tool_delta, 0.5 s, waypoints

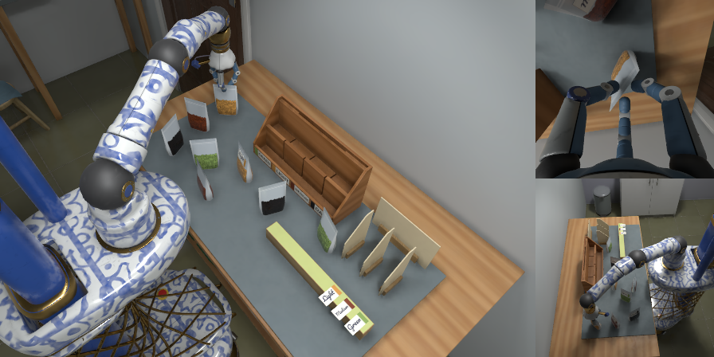R -155 940 1144, 1 100 0, 11 0 99, 21, tips 0 -18 147, 17 9 146, -16 9 146. Base. Camera 1078, 0 79 61, 100 0 0

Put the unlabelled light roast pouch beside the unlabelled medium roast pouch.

R501500501499500500484t500510500i493496500m507496500 B500500500
